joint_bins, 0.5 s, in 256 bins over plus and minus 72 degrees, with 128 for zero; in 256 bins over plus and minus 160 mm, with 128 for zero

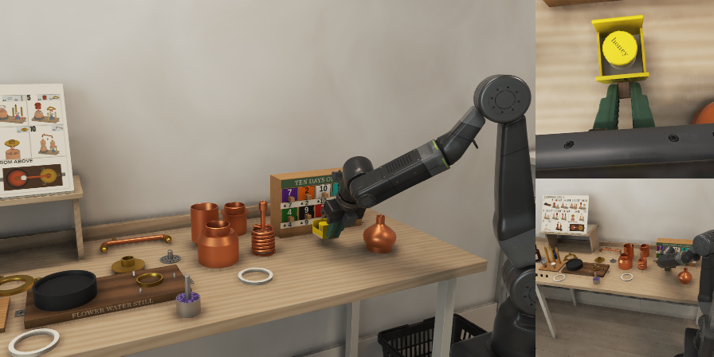R joints -49 21 100 -33 43 71, 481 276 46, 50 0 -87, 0 -100 0, 13. Torso joints 222. Base. Camera -594 974 506, 88 -41 -23, -42 -91 0

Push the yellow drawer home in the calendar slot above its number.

138 112 116 142 148 100 1 128 128 128 128
